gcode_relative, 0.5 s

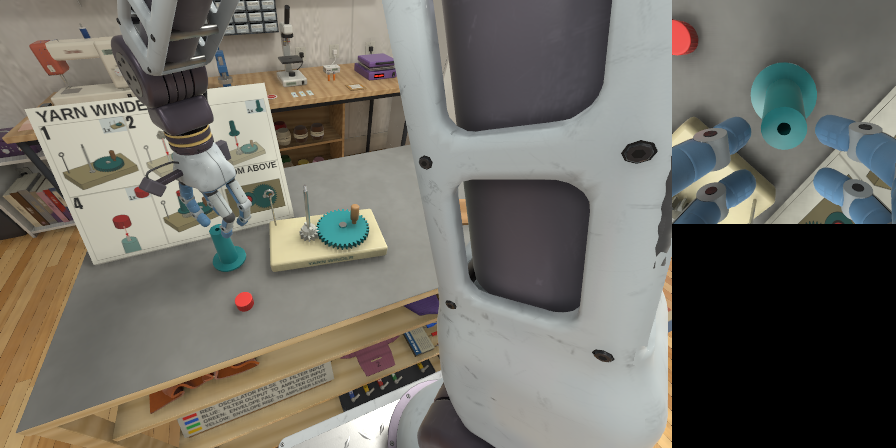R 738 234 107, 0 0 -100, 77 64 0, 38, tips 19 -27 146, 18 27 146, -18 27 147, -18 -26 147. Camera 318 162 451, 68 -24 -69, -34 -94 0

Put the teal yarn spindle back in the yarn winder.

G91 G1 X-0.1 Y0.0 Z-18.2 A0.0 B0.0 C0.0 S24.6
M100 (thumb) 0.0 7.5 0.0
M100 (index) 0.0 -7.3 0.0
M100 (middle) 0.0 -8.2 0.0
M100 (ring) 0.0 8.2 0.0
